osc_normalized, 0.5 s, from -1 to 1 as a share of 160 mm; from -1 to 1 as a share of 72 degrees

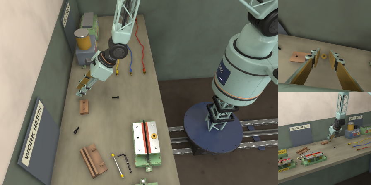R 962 66 48, 66 4 -75, 7 -100 0, 38. Base. Camera 718 784 849, -7 -64 -77, -100 10 0

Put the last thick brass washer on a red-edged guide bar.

[0.022, 0.002, -0.106, 0.000, 0.000, 0.000, 0.56, 0.000, 0.000, 0.000]
